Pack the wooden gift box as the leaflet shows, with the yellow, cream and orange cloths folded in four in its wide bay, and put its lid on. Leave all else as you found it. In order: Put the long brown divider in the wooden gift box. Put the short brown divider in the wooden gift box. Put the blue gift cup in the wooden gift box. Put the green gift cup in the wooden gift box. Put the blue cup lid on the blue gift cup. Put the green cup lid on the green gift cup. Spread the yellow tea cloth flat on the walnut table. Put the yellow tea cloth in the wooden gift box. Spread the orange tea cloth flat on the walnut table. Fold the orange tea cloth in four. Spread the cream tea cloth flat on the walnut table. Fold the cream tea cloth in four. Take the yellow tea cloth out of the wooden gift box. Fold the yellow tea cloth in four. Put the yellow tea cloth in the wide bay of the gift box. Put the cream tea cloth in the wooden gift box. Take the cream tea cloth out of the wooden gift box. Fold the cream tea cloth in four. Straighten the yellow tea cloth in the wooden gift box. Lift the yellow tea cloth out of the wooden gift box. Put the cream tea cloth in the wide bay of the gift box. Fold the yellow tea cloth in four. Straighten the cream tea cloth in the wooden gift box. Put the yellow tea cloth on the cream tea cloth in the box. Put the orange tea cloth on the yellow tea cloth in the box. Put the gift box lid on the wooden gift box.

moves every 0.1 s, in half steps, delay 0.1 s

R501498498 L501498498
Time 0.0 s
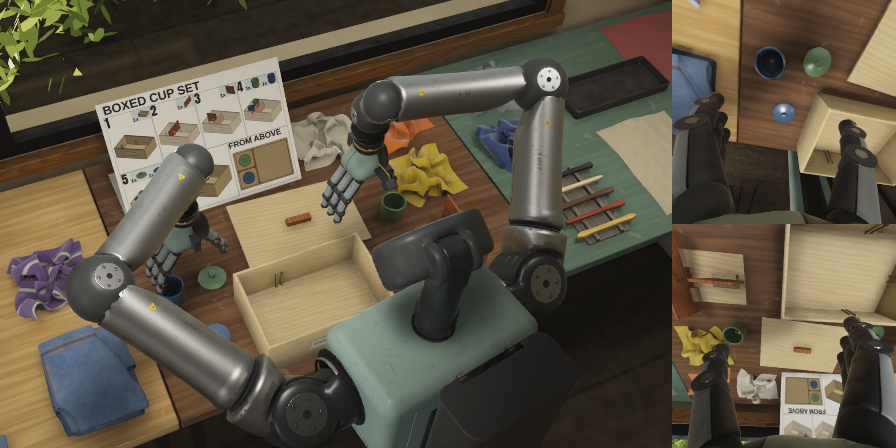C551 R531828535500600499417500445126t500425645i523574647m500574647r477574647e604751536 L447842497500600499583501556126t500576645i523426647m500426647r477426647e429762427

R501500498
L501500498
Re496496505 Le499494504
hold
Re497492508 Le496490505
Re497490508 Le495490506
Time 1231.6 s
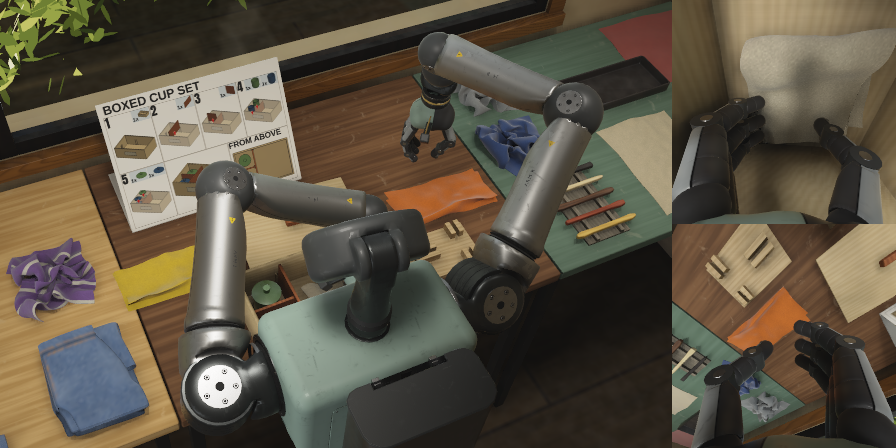C551 R567831571500600500402500519024t500478645i523520647m500520647r477520647e614747516 L532880504500600500456500590058t500546645i523470646m500470646r477469646e468774487

hold
hold
Lt500507499
hold
hold
Lt500504500
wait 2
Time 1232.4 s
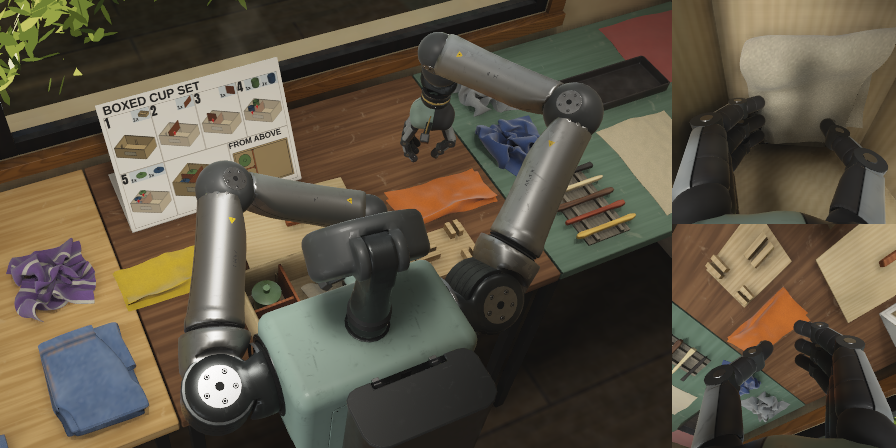C551 R567831571500600500402500519024t500478645i523520647m500520647r477520647e614747516 L532880504500600499456501590066t500554644i523470646m500470646r477469646e468774487

Lt500502500
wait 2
L498496499
L497490498t500502500
L497480498
L497470498e502478494
L494464498
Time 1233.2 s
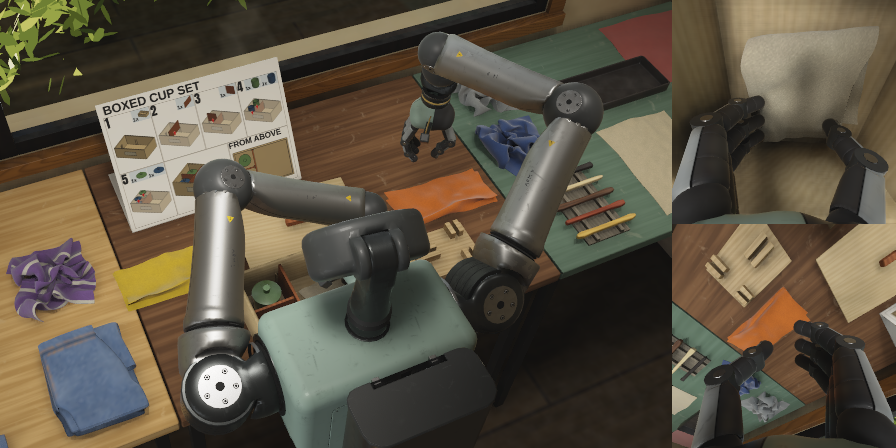C551 R567831572500600499402500519024t500478645i523520647m500520647r477520647e615747516 L531876504500600500456500590068t500555644i523470647m500470646r477469646e467771486

L491460498t500501500
L490462500
L490466500
L493472499t500501500
L493476499
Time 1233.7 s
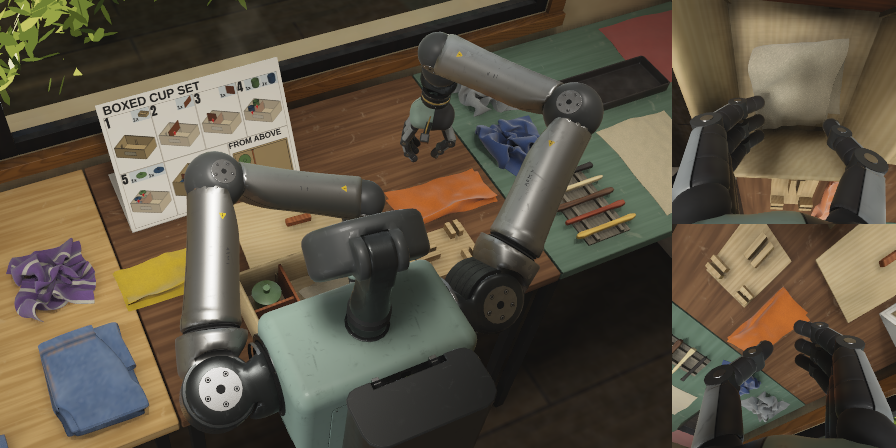C551 R567831571500600499402500519024t500478645i523520647m500520647r477520647e615747516 L529867505500600500456500590068t500556645i523470647m500470646r477469646e464765484

L494482498
L496488499t500501500
L497494498
hold
L500498497
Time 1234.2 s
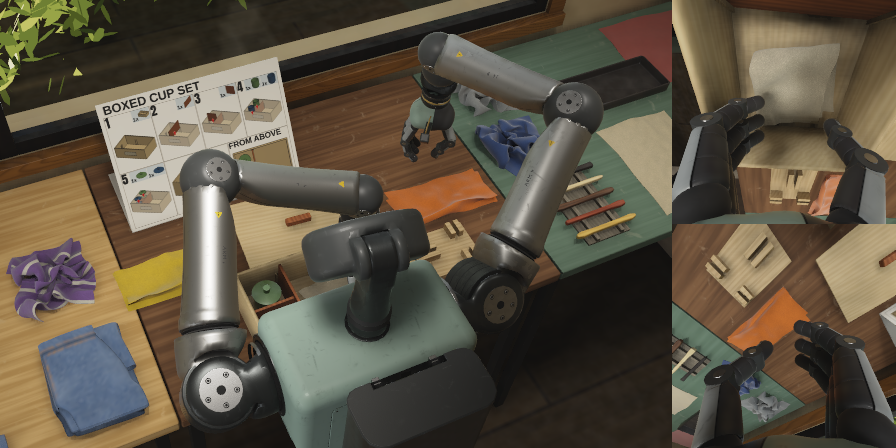C551 R567831571500600499402500519024t500478645i523520647m500520647r477520647e615747516 L528864505500600500456500590069t500557645i523470647m500470646r477469646e463763483

hold
L500496497t500487500i500489500m500489500r500489500
L497486498500502500500t500490500i500485500m500485500r500486500
L492474497500504500500t500494500i500484500m500484500r500484500
L487458497500508500500
L483444499500512500500
L477436500500514500500t500501500
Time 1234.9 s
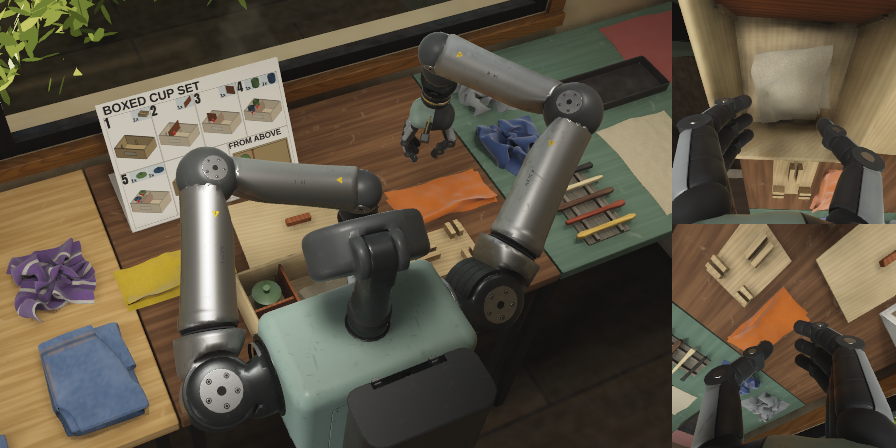C551 R567831571500600499402500519024t500478645i523520647m500520647r477520647e615747516 L527859505500600500459500591076t500548645i523454647m500454647r477454647e461760482

L469436501500518500500
L456454501500524500500
L445474502502526501500e463474476
L438488504502528501500e460480476
L435494505500530500500
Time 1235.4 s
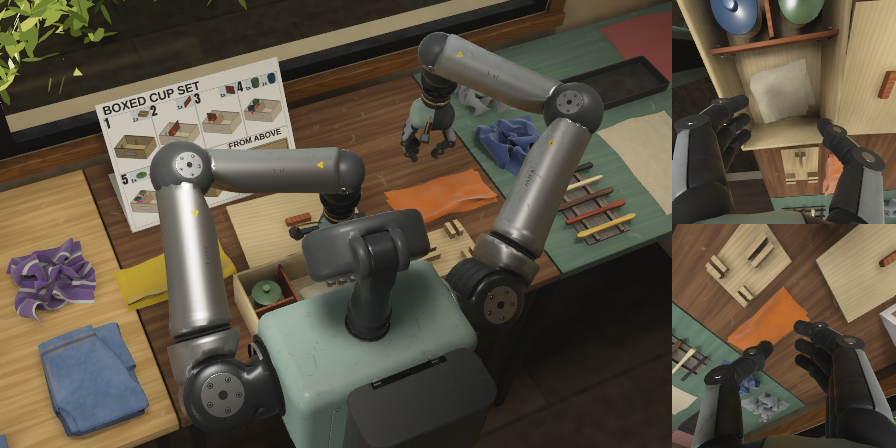C551 R567831571500600499402500519024t500478645i523520647m500520647r477520647e615747516 L515845506500600500480500598079t500549645i523453647m500452647r477452646e450749473

L435496505500530500500
L433496504499530502500
L432496505499530502500
L435496505500530500500
L433496504502530501500
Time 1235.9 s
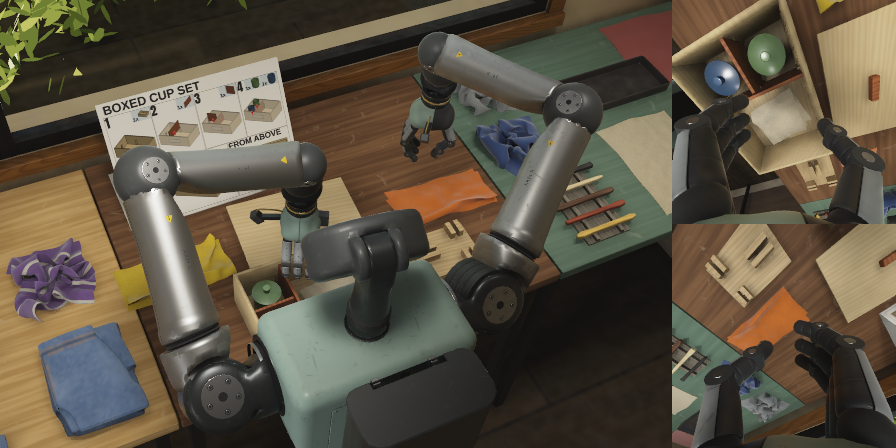C551 R567831571500600499402500519024t500478645i523520647m500520647r477520647e615747516 L497844508500600499510501600079t500549645i523453647m500452647r477452646e437747467

L433496504502530501500
L432496505500530500500
L432496505500530500500e468492472
L432496505502530501500e474490472
L433496504502530501500
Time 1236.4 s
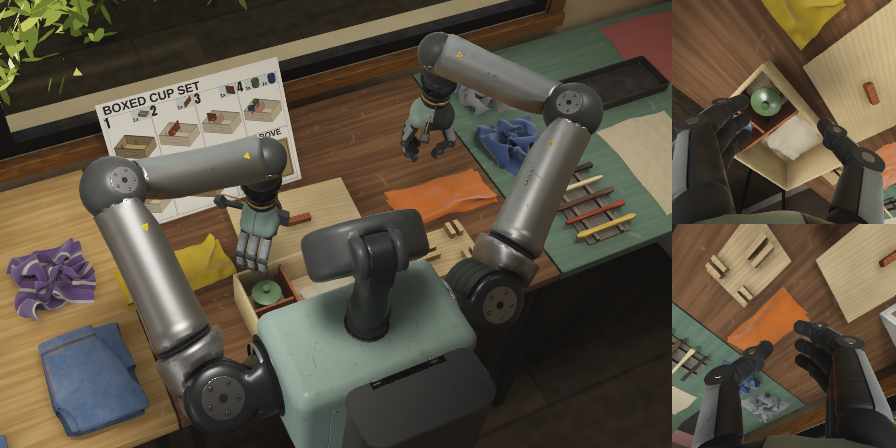C551 R567831571500600499402500519024t500478645i523520647m500520647r477520647e615747516 L478844510500600500538500593079t500549645i523453647m500452647r477452646e427745459

L433496504500530500500
L435496505500528500500
L434500506502530501500
L435506508502530501500
L436516510500530503500
